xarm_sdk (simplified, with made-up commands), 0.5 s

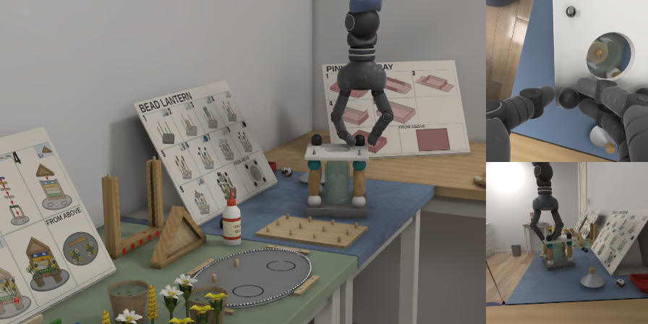R 473 -649 164, 0 0 -100, 98 -18 0, 27, tips 0 -26 176, 15 20 176, -15 27 178. Base. Camera 729 1198 538, 1 -97 -23, -100 -1 -2
arm.set_servo_cartesian([473.2, -649.3, 163.7, -179.8, -0.1, 79.6])
arm.set_gripper_position(153)
arm.move_thumb(0.0, -26.2, 176.2)
arm.move_index(15.2, 20.2, 176.1)
arm.move_middle(-15.2, 27.3, 177.9)
base.move(0.0, 0.0, 0.0)

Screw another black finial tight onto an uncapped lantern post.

arm.set_servo_cartesian([475.6, -648.4, 186.0, -179.7, -0.2, 80.8])
arm.set_gripper_position(182)
arm.move_thumb(0.0, -27.3, 176.2)
arm.move_index(15.2, 25.9, 177.9)
arm.move_middle(-15.2, 29.8, 178.1)
